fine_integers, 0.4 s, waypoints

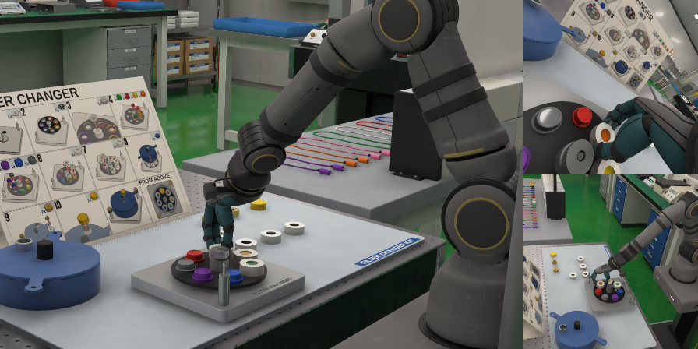R 511 -10 62, 0 1 -100, 91 -42 0, 31, tips 13 15 105, 21 58 106, 5 59 105. Base. Camera -357 995 537, 60 -76 -26, -78 -63 4
51145,-966,6198,-26408,-16933,-55,3076,1343,1539,10476,2099,5822,10550,492,5928,10521,0,0,0

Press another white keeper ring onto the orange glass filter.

51167,-1066,6380,-26391,-16933,-47,3665,1329,1288,10488,2123,6235,10554,489,6347,10530,1,8,0
